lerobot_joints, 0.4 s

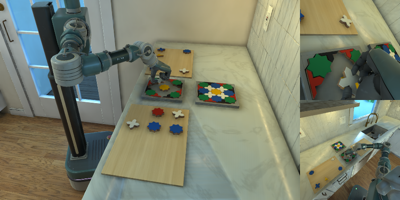R joints 75 92 -77 124 80 -52 14, 445 -305 44, 0 -1 -100, 93 37 0, 15, tips 18 25 106, 17 67 107, 6 44 66, -10 41 59, -21 41 53. Torso joints 668. Base. Camera 246 -1253 610, 13 81 -57, 99 -16 -1
{"j1.pos": 74.7, "j2.pos": 91.5, "j3.pos": -77.2, "j4.pos": 123.9, "j5.pos": 80.0, "j6.pos": -51.9, "j7.pos": 13.8, "grip.pos": 16, "thumb_x.pos": 17.6, "thumb_y.pos": 25.2, "thumb_z.pos": 105.9, "index_x.pos": 17.3, "index_y.pos": 66.7, "index_z.pos": 107.1, "middle_x.pos": 6.4, "middle_y.pos": 43.9, "middle_z.pos": 66.2, "ring_x.pos": -10.0, "ring_y.pos": 41.5, "ring_z.pos": 59.0, "little_x.pos": -21.3, "little_y.pos": 40.6, "little_z.pos": 53.0, "t1.pos": 667.8, "forward.pos": 0.0, "left.pos": 0.0, "turn_left.pos": 0.0}

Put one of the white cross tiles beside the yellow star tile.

{"j1.pos": 72.7, "j2.pos": 88.9, "j3.pos": -78.3, "j4.pos": 124.6, "j5.pos": 77.6, "j6.pos": -49.4, "j7.pos": 13.9, "grip.pos": 15, "thumb_x.pos": 17.6, "thumb_y.pos": 25.7, "thumb_z.pos": 105.4, "index_x.pos": 17.5, "index_y.pos": 64.8, "index_z.pos": 106.4, "middle_x.pos": 6.4, "middle_y.pos": 43.9, "middle_z.pos": 66.3, "ring_x.pos": -10.1, "ring_y.pos": 41.5, "ring_z.pos": 59.2, "little_x.pos": -20.8, "little_y.pos": 40.6, "little_z.pos": 53.0, "t1.pos": 667.8, "forward.pos": -0.2, "left.pos": 0.0, "turn_left.pos": 0.0}
